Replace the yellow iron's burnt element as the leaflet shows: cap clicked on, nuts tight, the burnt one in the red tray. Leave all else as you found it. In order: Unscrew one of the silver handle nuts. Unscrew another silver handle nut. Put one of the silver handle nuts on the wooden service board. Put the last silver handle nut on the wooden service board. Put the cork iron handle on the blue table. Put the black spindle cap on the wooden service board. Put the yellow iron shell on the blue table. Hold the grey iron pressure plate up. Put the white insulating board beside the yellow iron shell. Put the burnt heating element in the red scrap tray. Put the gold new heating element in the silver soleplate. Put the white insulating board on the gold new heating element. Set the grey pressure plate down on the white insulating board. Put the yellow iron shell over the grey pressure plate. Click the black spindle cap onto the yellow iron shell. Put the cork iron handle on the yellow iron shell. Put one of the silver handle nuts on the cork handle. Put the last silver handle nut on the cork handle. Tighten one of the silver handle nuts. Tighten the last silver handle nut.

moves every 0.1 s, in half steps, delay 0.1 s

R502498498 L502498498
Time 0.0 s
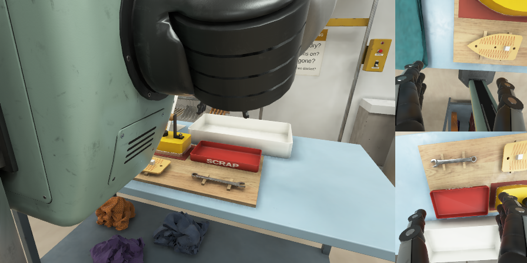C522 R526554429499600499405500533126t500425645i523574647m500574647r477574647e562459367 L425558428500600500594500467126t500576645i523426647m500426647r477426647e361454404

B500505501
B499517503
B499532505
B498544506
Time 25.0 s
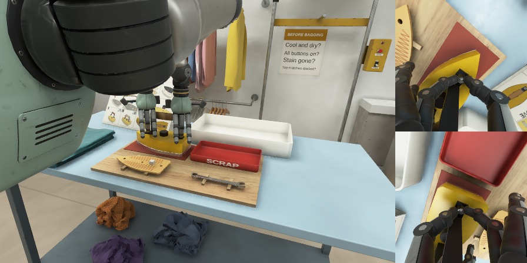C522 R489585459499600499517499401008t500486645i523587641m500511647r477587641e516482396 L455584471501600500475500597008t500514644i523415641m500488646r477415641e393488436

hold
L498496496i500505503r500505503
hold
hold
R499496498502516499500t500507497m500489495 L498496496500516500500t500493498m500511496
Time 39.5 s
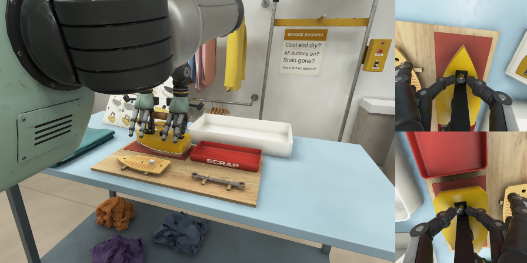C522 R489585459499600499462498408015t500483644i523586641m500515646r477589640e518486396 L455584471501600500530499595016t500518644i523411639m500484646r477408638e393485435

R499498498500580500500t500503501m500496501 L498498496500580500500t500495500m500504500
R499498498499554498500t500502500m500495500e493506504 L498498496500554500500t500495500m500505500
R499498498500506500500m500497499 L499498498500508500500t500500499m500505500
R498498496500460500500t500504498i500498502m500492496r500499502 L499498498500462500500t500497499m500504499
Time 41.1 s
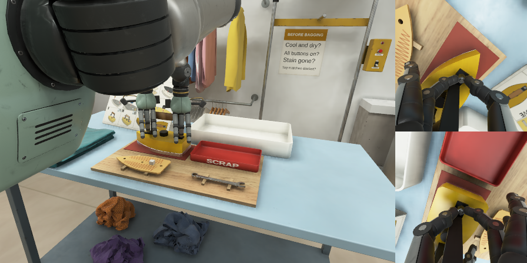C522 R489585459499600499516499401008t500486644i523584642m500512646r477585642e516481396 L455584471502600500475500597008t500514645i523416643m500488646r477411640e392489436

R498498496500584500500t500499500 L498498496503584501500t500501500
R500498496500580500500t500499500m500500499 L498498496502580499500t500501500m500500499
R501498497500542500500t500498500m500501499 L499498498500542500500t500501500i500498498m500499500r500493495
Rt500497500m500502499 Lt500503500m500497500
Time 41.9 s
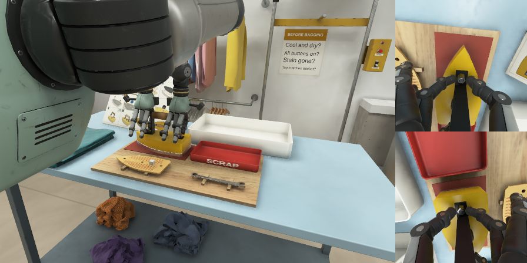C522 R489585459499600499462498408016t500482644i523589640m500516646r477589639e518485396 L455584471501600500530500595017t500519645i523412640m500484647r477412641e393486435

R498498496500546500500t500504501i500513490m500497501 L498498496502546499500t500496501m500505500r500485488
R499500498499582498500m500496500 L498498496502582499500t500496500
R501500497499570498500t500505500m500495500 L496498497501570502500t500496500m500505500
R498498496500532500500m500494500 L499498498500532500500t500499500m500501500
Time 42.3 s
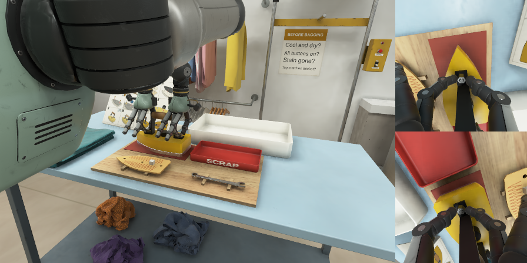C522 R489585459499600499442498419015t500483645i523600631m500515647r477600631e519488396 L455584471502600500551499586014t500518645i523400632m500486647r477403634e394483435

R500498496500482500500m500497499e492492502 L499498498500482500500t500496498i500499499m500506497r500497497e506502499
R499498498500442500500t500506497i500498502m500492496r500498502 L499498498500442500500t500493497i500502501m500512494r500500499
R499498498502420499500t500509496i500494505m500487494r500494505 L499498498500420500500t500491496i500506504m500516493r500503503
R499498498500410500500t500510495m500485493 L499498498499410498500i500507506r500505504
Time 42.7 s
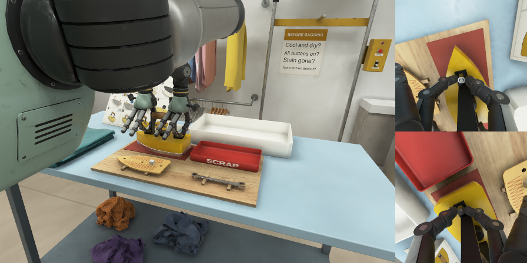C522 R489585459499600498434498425011t500485646i523602630m500513647r477602629e518487396 L455584471501600500559499581011t500516645i523400631m500487647r477402633e394483435

R499498498500398500500t500510496i500494505r500494505 L499496498499398498500i500505504m500514494r500505503
R499498498501398502500i500494505r500494505 L499496498500398500500i500503502r500505503
R501496497501436502500i500494505r500493505 L499498498500436500500i500503502r500504503
R501496497500478500500i500493505r500493505 L499498498500478500500r500507504
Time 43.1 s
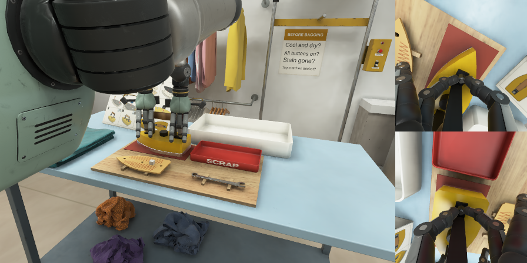C522 R489585459499600499507499400008t500486645i523596635m500512646r477595635e517482396 L455584471502600500484500599009t500515644i523408638m500488646r477409638e392489436

Li500503502
Rr500494504 Lr500503502
Lr500504502
Ri500498501r500497502
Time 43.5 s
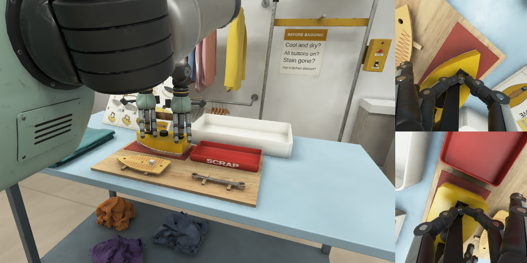C522 R489585459499600498517499401008t500486645i523589640m500512646r477589640e516481396 L455584471501600500474500597009t500515644i523411640m500488646r477415642e392490436

Lr500502501
Lr500502501
Ri500497502
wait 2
R501496497500516500500t500505498i500499500m500493497 L499496498500516500500t500496499m500507498
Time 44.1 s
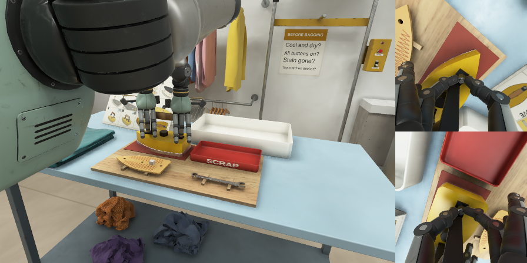C522 R489585459499600499516499401008t500486645i523586642m500512646r477585642e516481396 L455584471501600500475500597009t500515644i523413641m500488646r477419644e392490436

R498496496500536500500t500499500i500502499m500499500 L498496496500536500500t500501500m500501500r500499500
R498496496502568499500m500501500e502516504 L498496496500568500500m500499500
R500496496502588499500t500499500 L498498496503588501500t500501500e513474491
R498498496500564500500t500499500m500501500 L498498496502564499500t500501500m500499500r500501500
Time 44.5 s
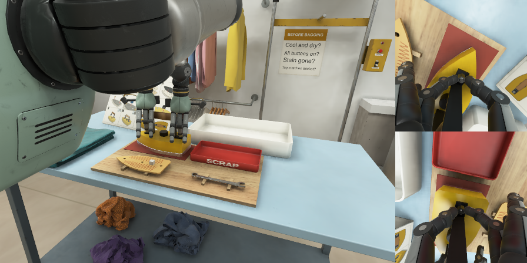C522 R489585459499600499489499401011t500485645i523587641m500513647r477585642e517483396 L455584471501600500502500600011t500516644i523413641m500487647r477417644e393488436

Rt500499500i500501499m500501500 L498498496500522500500t500501500
R499500498t500497500i500499500m500502500 Lt500502499m500499499
Rm500502499
L497500499500500500500
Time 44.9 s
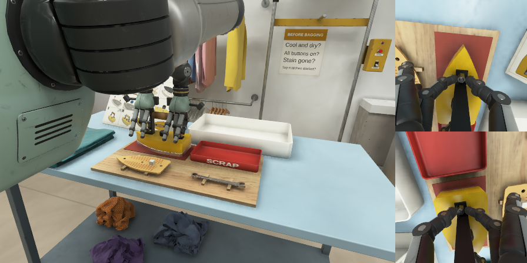C522 R489585459499600499462499408014t500483645i523585642m500515647r477585642e518485396 L455584471501600500530499595014t500517644i523413641m500486647r477419644e393485435

Rt500499500i500507495m500501500r500505497 L499498498t500500501
R498498496i500517488r500509494 Lt500499500
Rr500512492
Ri500512491r500508494 Lt500499500i500493495m500498500r500490494
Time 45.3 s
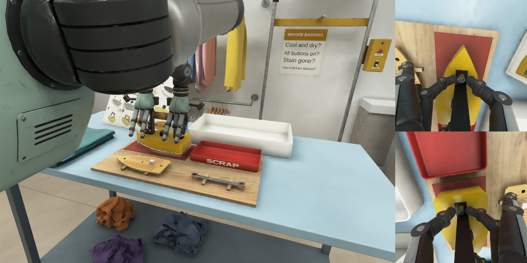C522 R489585459499600499462499408017t500481645i523585643m500516646r477589640e518485396 L455584471501600500530500595015t500518644i523413641m500485646r477419644e394485435

Lt500500501i500489492m500498501r500486492
Ri500505496r500504497 Lt500501501i500489492r500487491
Rr500504497 Li500492494r500488491
R498498496500526500500t500504500i500509492m500497500r500507494 L498498496500524500500t500498500i500493494m500503500r500490492
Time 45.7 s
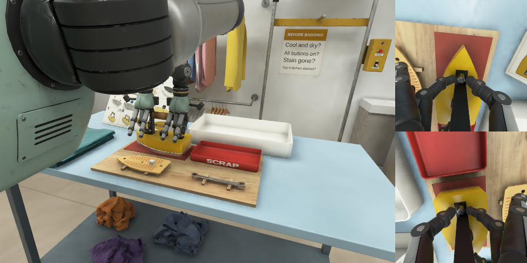C522 R489585459499600499462499408018t500481645i523593637m500517647r477596635e518485396 L455584471501600500530500595017t500518645i523404635m500483647r477407637e394485435

R498498496500570500500t500505500i500508493m500495500 L498498496500570500500t500495500m500505500
R499500498500580500500t500505500 L498498496502580499500m500505500
R499500498499552498500t500500499m500495500 L499498498502552499500t500501500m500505500
R498498496499508498500t500503499m500497499 L499498498500508500500t500499499m500503498
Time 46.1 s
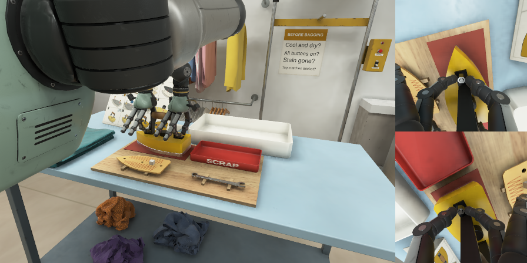C522 R489585459499600499430498428012t500484645i523598633m500514647r477602630e520488396 L455584471502600500563499578012t500516645i523398630m500486647r477397629e394482434

R498498496500462500500t500506497i500502499m500491496r500498502 L498500496500462500500t500495498i500502501m500509496r500502502
R499498498501430502500t500510496i500498502m500487494r500494505e489480501 L499500498500430500500t500493497i500506505m500511495r500506505
R500498500501414502500t500511496i500494505m500487494r500492507 L499498498500414500500t500494498i500506505m500508497r500508506
R499496498500402500500r500493506 L499498498500402500500t500494498i500506505m500509497r500507506
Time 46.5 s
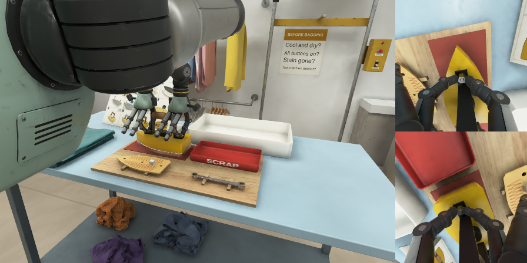C522 R489585459499600498445498417009t500485645i523600632m500512646r477601631e519486396 L455584471501600500547499588010t500516645i523400631m500488646r477399631e394484435

R499496498502396499500i500493505r500494505 L499498498499396498500t500493498i500506505m500511496r500506505
R499498498503416501500i500494504m500487494r500494505 L499498498499416498500t500492497i500506505m500512495r500507505
R498496496500458500500r500495504 L499498498500458500500t500491497i500507505m500513494
R498496496500488500500i500495503 Lt500492497
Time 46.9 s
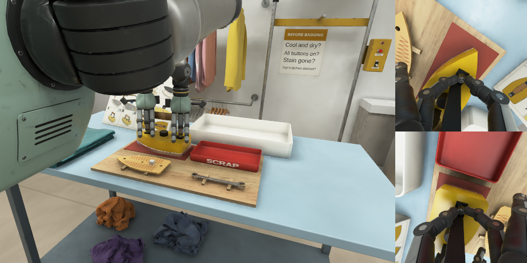C522 R489585459499600499506499400008t500486644i523592638m500512646r477594637e517481396 L455584471502600500485500599009t500515644i523405636m500488646r477406636e392489436

Ri500494503r500498501 L498498496500500500500t500493497i500503502m500512495r500505503
Lt500496499i500502501m500507498r500505503
R499498498500510500500t500505498i500499501m500493497 L496498497500510500500t500498499i500501500m500504499r500502501
R499498498500524500500t500501500i500504498m500500501r500501499 L497496499500524500500t500499500i500499500m500501500r500498499
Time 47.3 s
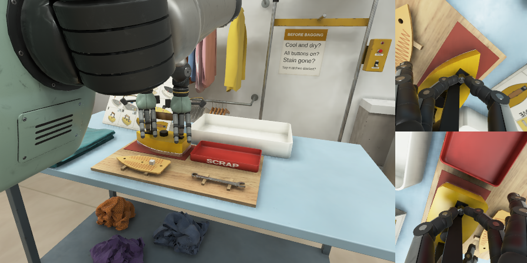C522 R489585459499600499517499401008t500486645i523586641m500512646r477589640e516481396 L455584471501600500474500597009t500515644i523411640m500488646r477413641e392490436

R498496496500550500500t500499500m500501500r500501500 L499498498500550500500t500500499m500500499e512484494
R498498496500582500500t500499500 L498498496500582500500t500501500m500500499r500497498
R500500496500580500500t500499500m500501499 L498498496501580502500m500499500
R501498497499542498500t500499500 L499498498502540499500t500501500m500499500
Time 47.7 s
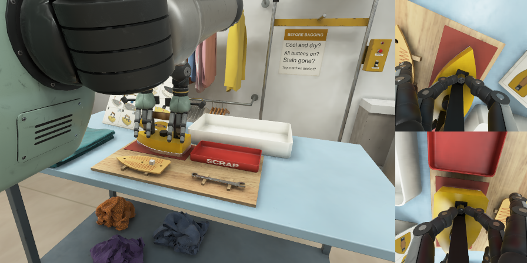C522 R489585459499600499479499402011t500484645i523588640m500513647r477590639e518484396 L455584471501600500512500599011t500516644i523410640m500487646r477412640e393486436

Rt500498500m500502500 L499498498502510499500t500502500m500498500
Rt500498499
L498498496500500500500
R498498496500524500500t500504500i500514489m500497500r500513489 L499498498500524500500t500497500i500487489m500503500r500486489
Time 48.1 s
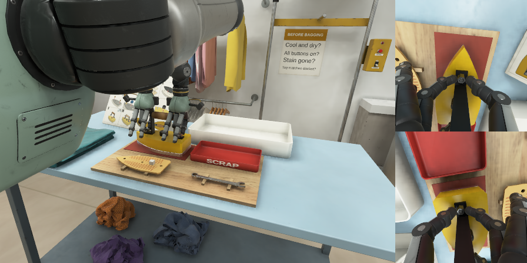C522 R489585459500600498461498408015t500482645i523589640m500515646r477589640e518485396 L455584471501600500530499595015t500518645i523411640m500485646r477411640e393485435

R498500496502568499500m500496500 L499498498500570500500t500496500m500504500
R501500497502580499500m500496500 L498498496500580500500t500496500
R501500497500552500500t500501500m500499500 L498498496500552500500t500499500m500501500r500495496
R499498498500506500500t500504498i500501500m500494497r500501500e489500505 L498498496500506500500t500497499i500499500m500506498r500500501
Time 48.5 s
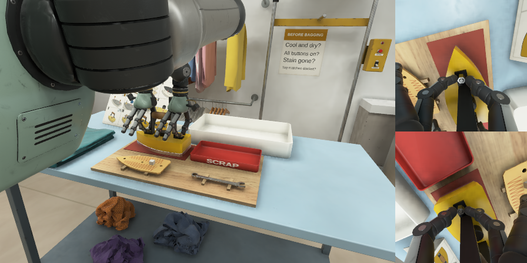C522 R489585459500600499430499429012t500484645i523601631m500513647r477600631e519488396 L455584471501600500563499577012t500516645i523400631m500487647r477399630e394482434

R498498496500462500500t500507497i500495504m500488495r500497503e488488504 L499498498500462500500t500493497i500503503m500511495r500505504
R498498496500430500500t500509496i500494505m500485494r500494505 L499500498500430500500t500491496i500506505m500514494r500506505
R499498498500414500500i500491507m500487494r500494505 L499498498500414500500i500506505r500509507
R499496498501404502500i500494504m500487495r500494505 L499498498500404500500t500491497i500506505m500513495r500506504
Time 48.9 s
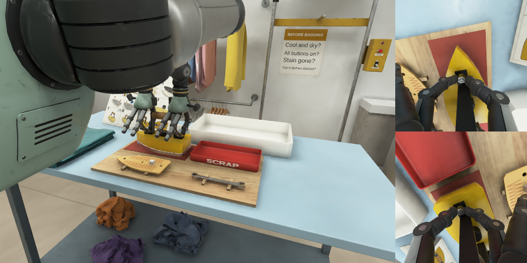C522 R489585459499600499439499421009t500485645i523599632m500512646r477601631e519486396 L455584471501600500554500584010t500515645i523399631m500488646r477401633e394484435

R499496498501394502500t500509497i500497502r500494505 L499498498500394500500i500506505r500504502
R499496498500414500500i500499500r500493505 L499498498500414500500i500507505
R499496498500458500500r500493505 L499498498500458500500i500507505r500498499
Rr500494504 Li500506504
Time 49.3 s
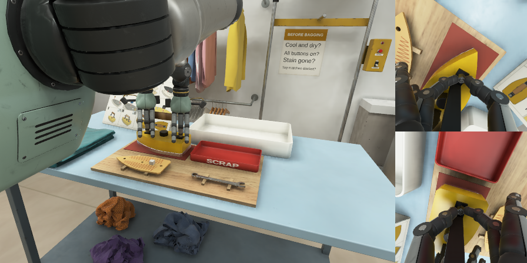C522 R489585459499600499511499401009t500485645i523587641m500512646r477593637e517482396 L455584471501600500480500598009t500514644i523407637m500488646r477414642e392489436

Rr500494503 Li500506504m500514494
L498498496
hold
Rt500509496i500504497r500495502
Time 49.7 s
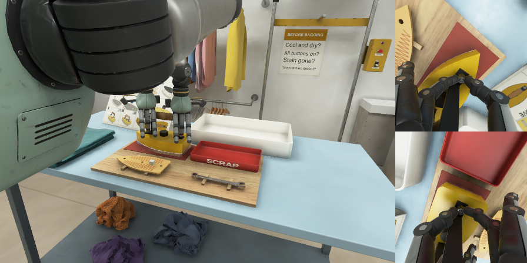C522 R489585459499600499516499401009t500485645i523584643m500512646r477584642e517482396 L455584471501600500475500597008t500515645i523415642m500488646r477411640e392490436

R498498496500508500500t500504498i500502499m500493497r500498501 L498498496500508500500t500496498i500499500m500507497
R498498496500522500500t500499500i500501500m500499500r500501500 L498498496500522500500t500499500m500501500
R498498496500550500500m500501500 L498498496500550500500t500501500m500499500e506484495
R499498498499584498500t500499500r500502499e498520505 L499498498502584499500i500499499
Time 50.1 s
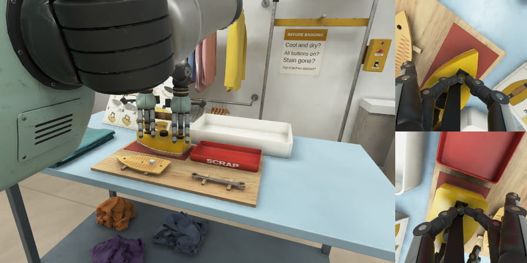C522 R489585459499600499504499400010t500484645i523584643m500512646r477584642e517482396 L455584471501600500487500599010t500515645i523414642m500488646r477411640e392489436

R499498498499580498500t500499500m500501500 L499498498502580499500t500501500m500499500
R499498498502542499500t500499500m500502500r500501499 L499498498500542500500t500501500m500499500
Rt500497500i500503498m500503500r500504498 Lt500502500i500495497m500498500
R498498496500500500500 Lt500502499i500495497m500498499
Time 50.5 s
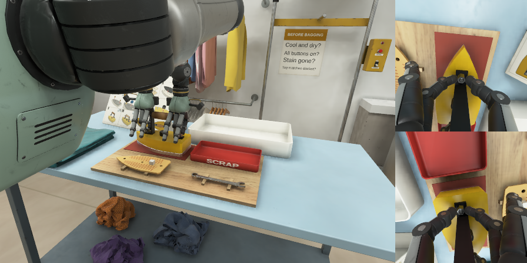C522 R489585459499600499461499408014t500483645i523585643m500515647r477585642e518485396 L455584471501600500530500595013t500517645i523417644m500486647r477411640e393485435

Rt500499500i500503498r500503498
R499498498500524500500t500505500i500516487m500496500r500515489 L496498497500524500500t500496500i500483487m500504500r500486489
R499498498500568500500m500495500 L498498496502568499500m500503501
R499498498500580500500t500505500m500495500 L498498496502580499500m500503501
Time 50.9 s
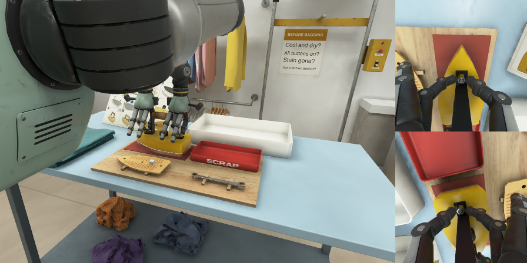C522 R489585459499600499449499414014t500483645i523593637m500515647r477595636e518485396 L455584471501600500543500590014t500517645i523406637m500486646r477405636e394485435

R500500496500554500500t500501499i500506495m500499499 L498498496500554500500t500499499m500502499
R500498496500506500500t500505498i500501500m500494497r500501499 L499498498500506500500t500496498i500499499m500507497r500500499
R498498496500460500500t500508497i500498502m500488495r500497503 L501498497500460500500t500493497i500504503m500512495r500504504
R499498498500428500500t500510496i500494505m500486494r500493506 L499498498500428500500t500491496i500507506m500513494r500506505
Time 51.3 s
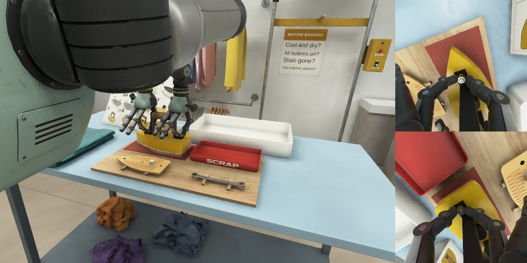C522 R489585459499600499429498429011t500485645i523603629m500513646r477602630e520488396 L455584471501600500564499577011t500516645i523398630m500487646r477399630e394482434

R499498498500414500500i500494505e480480505 L499498498500414500500t500493497m500511495r500506505
R499496498500406500500i500494505m500487495r500494505 L499498498499406498500t500493497i500506505m500512495r500506505
R499496498500396500500i500494505r500493505 L499498498499396498500i500507505r500506505
R499498498501414502500i500493505r500494505 L499498498500414500500i500506504r500507505
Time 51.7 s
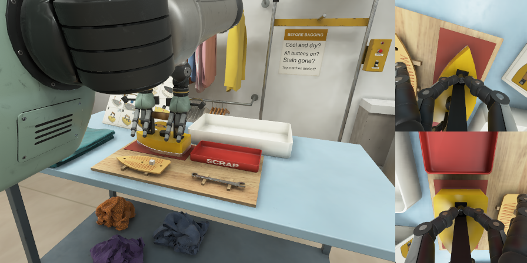C522 R489585459499600498477498403008t500486645i523597634m500512646r477596635e517484396 L455584471502600500514500599009t500515644i523404635m500488646r477404635e392487436

R498496496501460502500i500493505 L499498498500460500500
R498498496502490499500i500493504r500496502 L499498498500490500500i500505503
R498498496i500493504r500498501 Lt500495498i500505503m500510496
R498496496500500500500 L498496496500500500500t500497499i500505503m500505498
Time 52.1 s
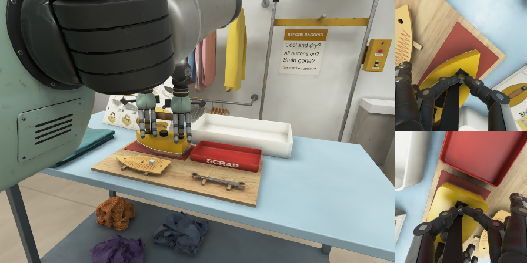C522 R489585459499600499516499401008t500486645i523589640m500512646r477589640e516481396 L455584471502600500475500597009t500515644i523411640m500488646r477414642e392490437

Ri500495503 Lt500498500i500502501m500504499r500495496
Lt500498499r500493496
R498498496500508500500t500505498i500499501m500493497r500502499 L499498498500508500500t500499499m500502499r500497498
R498498496500524500500t500499500i500502499m500499500r500501500 L499498498500524500500t500499500m500501500r500501501
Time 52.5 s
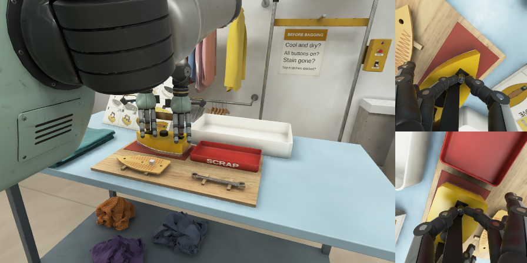C522 R489585459499600499516499401008t500486645i523582644m500512646r477584643e516481396 L455584471502600500475500597010t500516645i523415642m500488646r477412641e392490437

R498498496500550500500m500501500 L498498496500550500500t500500499m500500499e512484494
R499498498500584500500t500499500 L498498496503584501500t500501500r500504502
R501498497502580499500i500501499m500501500 L498498496503580501500m500499500r500502501
R501498497502540499500t500499500i500502499m500502500 L499498498500540500500t500502500i500498499m500498500r500499500
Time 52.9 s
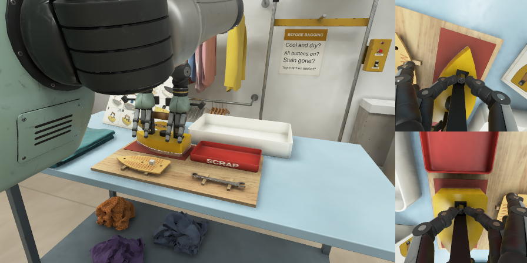C522 R489585459499600499471499404012t500484645i523584642m500514646r477585643e518484396 L455584471501600500520499598012t500516644i523415642m500487646r477415643e393486436

R499498498500510500500t500498500i500503498m500503500r500502499 Li500497499m500498500r500499500
R499498498t500498500 Lr500499500
Rm500501500 Li500497498r500496497
R498498496499524498500t500504500i500516488m500496500r500516488e491502505 L498498496500526500500t500498501i500486489m500503501r500483487
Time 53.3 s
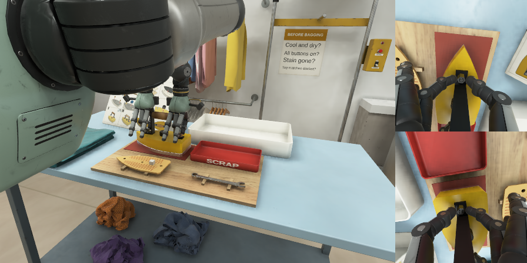C522 R489585459499600499462499408017t500482645i523587641m500516647r477587641e519486396 L455584471501600500530500596015t500518644i523411640m500485646r477414642e393485435

R499498498499570498500t500505500m500495500 L498498496502570499500t500497501
R499498498500580500500t500505500m500495500 L498498496502580499500t500496500m500504500
R500500496500554500500t500501499m500498499 L498500496500554500500t500498500m500501500
R500500496500506500500t500505498i500500501m500494497r500502498 L499498498500506500500t500497499i500499499m500506498r500498498
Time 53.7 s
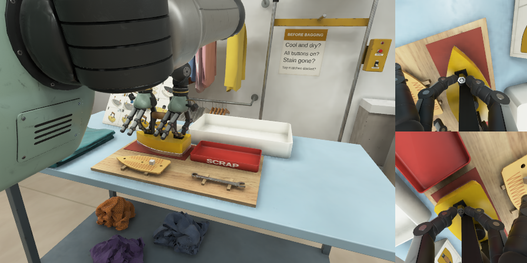C522 R489584459499600499427498432011t500484646i523601630m500513647r477600632e519488396 L455584471502600500567499574012t500516645i523399630m500487647r477399630e394482434

R499498498500460500500t500508497i500494505m500488495r500498502 L499498498500460500500t500494497i500502502m500511495r500503502
R499498498500430500500t500509496m500486494r500494505 L499498498500430500500t500491496i500506505m500515493r500507506
R499498498500414500500t500509496i500491507r500493505 L499498498500414500500i500506505
R499496498501404502500t500509496i500495504r500493505e485474501 L499498498499404498500t500491497i500507505m500514494r500506505
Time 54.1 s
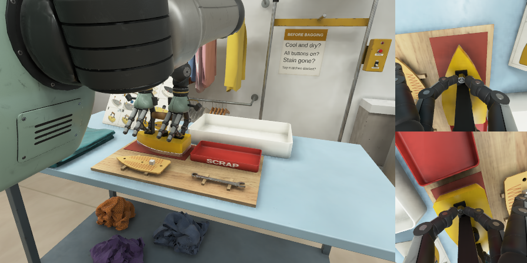C522 R489585459499600498453498412009t500486645i523594636m500512646r477597634e519487396 L455584471501600500539499592009t500515644i523401633m500488646r477401633e394484435

R499496498501396502500i500497502r500494504 L499496498499396498500i500506505r500506505
R498496496500414500500r500493504 L499496498500414500500i500507505r500507505
R498496496500458500500i500499500r500493504 L499498498500458500500i500507504
Ri500498501r500493504 L499498498500490500500
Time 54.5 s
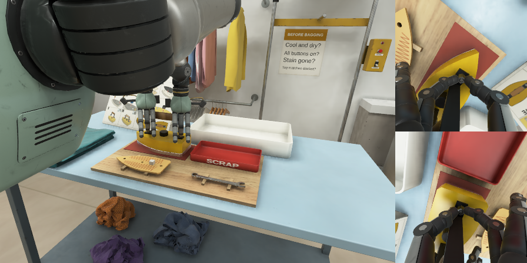C522 R489585459499600498512498401008t500486645i523589640m500512646r477590639e516481396 L455584471502600500479500598008t500515645i523407637m500488646r477407638e392490436

Ri500496502r500493504 Li500505503
R498498496502500499500i500494503r500494503 L498498496500500500500i500507504
hold
Ri500495503r500497501
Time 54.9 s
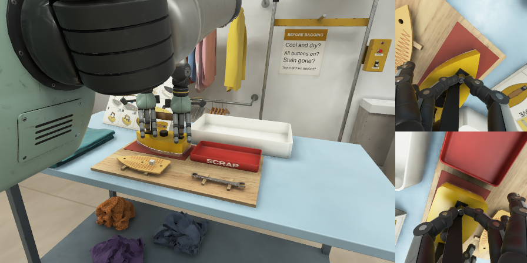C522 R489585459500600499517499401008t500486645i523585642m500512646r477581644e516481396 L455584471502600500474500597008t500515645i523416642m500488646r477413642e392490436

R499496498500508500500t500505499i500499501m500493498r500500501 L498498496500508500500t500496498i500500499m500507497r500499499
R499496498500524500500t500501500i500503499m500499500r500502499 L498496496500524500500t500499500i500496498m500501500r500499500
R498498496500550500500t500499500m500501500 L498496496500550500500t500501500m500499500e512482494
R498498496500584500500 L499498498501584502500
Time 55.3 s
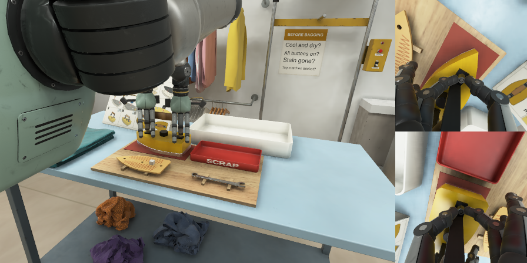C522 R489585459500600499509499400009t500485645i523583643m500512646r477581644e516481396 L455584471502600500482500598009t500515645i523418643m500488646r477415643e392489436

R500498496500580500500t500499499m500501499 L499498498503580501500t500501500m500499500
R501498497500540500500t500499499 L499498498502540499500t500501500i500499499m500498500
R499500498500510500500t500498499m500502499 L496498497500510500500t500502500m500497500r500501501
Rm500501500 Lt500502499r500501501
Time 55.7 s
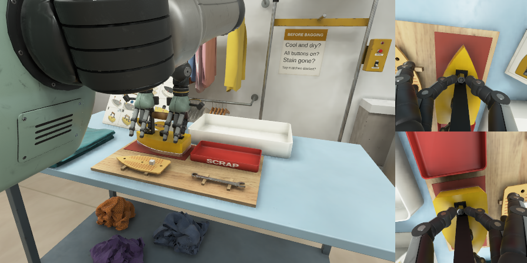C522 R489584459499600499462498408014t500483645i523586642m500514646r477581644e518485396 L455584471501600500530499595014t500517645i523415642m500485647r477413641e393485435

Lt500502499r500500501
R499498498500524500500t500503501i500517487m500498501r500521486 L499498498500524500500t500496500i500483488m500504500r500484488
R499498498500570500500m500497501 L499498498500568500500m500505500
R500498496499580498500m500496501r500518487 L499498498502580499500
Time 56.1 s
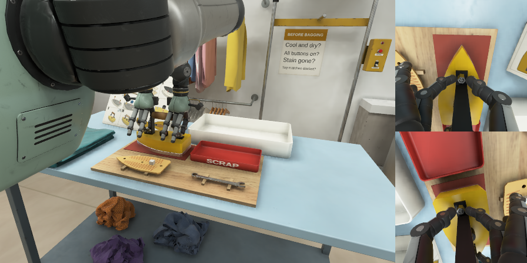C522 R489585459499600499449498414014t500483645i523593637m500515646r477591638e519486396 L455584471501600500543500590014t500517645i523406636m500485647r477407637e394485435

R500498496499554498500t500500501m500495500 L500500496502554499500t500499500m500501500
R499498498500508500500t500502499m500498499 L498498496500508500500t500497498i500500499m500506497r500499499
R499498498500460500500t500505498i500499501m500493497r500500499 L498498496500462500500t500493497i500504503m500512495r500504503
R499498498500428500500t500509496i500495505m500488494r500497502e487482502 L499500498500430500500t500491496i500506505m500514494r500506505
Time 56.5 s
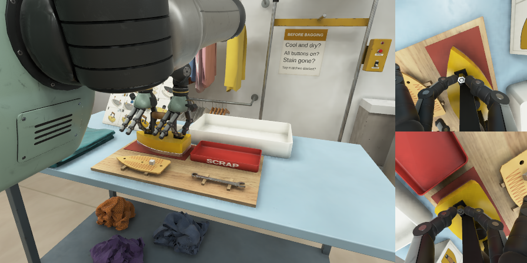C522 R489585459499600499429498430011t500484645i523603629m500513647r477601631e519489396 L455584471501600500564499576011t500516645i523399630m500487646r477398630e394482434

R499498498500414500500t500510496i500494505m500485493r500494505 L499498498499414498500i500506505r500506505
R499498498501404502500i500493506m500486494r500494505 L499498498499402498500t500491497i500506505r500506505
R499496498501396502500i500492506r500495503 L499498498497394499500i500506505r500506505
R499496498500416500500r500496503 L499498498498416501500i500507505m500513495r500507505
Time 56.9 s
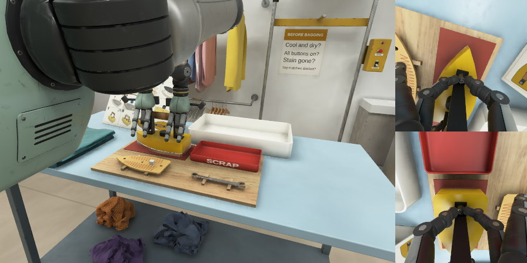C522 R489585459499600498487498401008t500485645i523595636m500512646r477593637e518484396 L455584471502600500504500600009t500515644i523405636m500488646r477405636e392487436

R499496498502456499500i500496503 L499498498500458500500i500507504r500507504
Ri500496502r500495503 Li500504503r500504502
Ri500496502m500486494r500498501 Li500505503r500504502
Li500506503r500506503
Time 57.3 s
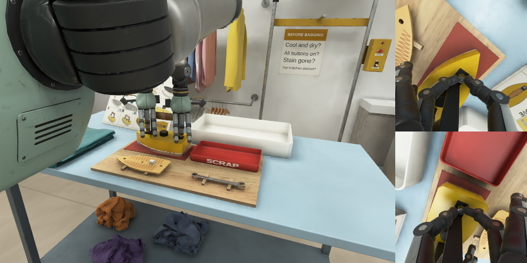C522 R489585459500600499517499401008t500486645i523590639m500512646r477590640e517482396 L455584471502600500475500597008t500515645i523412640m500488646r477412640e392490436

R498498496500510500500t500504498i500501500m500493497 L498498496500508500500t500496498i500503501m500507497r500503502
R498498496500524500500t500499500m500499500 L498498496500522500500t500499500i500497498m500501500r500498499
R498496496500550500500i500502499m500501500r500501500e497510504 L498498496500550500500t500501500m500499500e512484494
R498498496500582500500t500499500 L498498496503584501500m500499500
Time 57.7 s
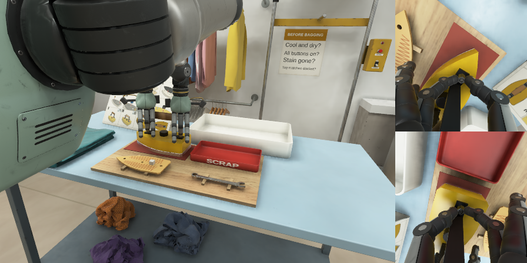C522 R489585459499600499504499400010t500485645i523589640m500512646r477589640e517482396 L455584471502600500487501599010t500515645i523414641m500488646r477414642e392490436

R499498498500580500500t500499500m500501500 L498498496503580501500t500501500m500499500
R501498497500540500500t500499500m500501500 L499498498500540500500t500501500m500499500
Rt500498500i500503498m500502500 Lt500502500m500498500
Rt500498500 Lt500502499m500498499
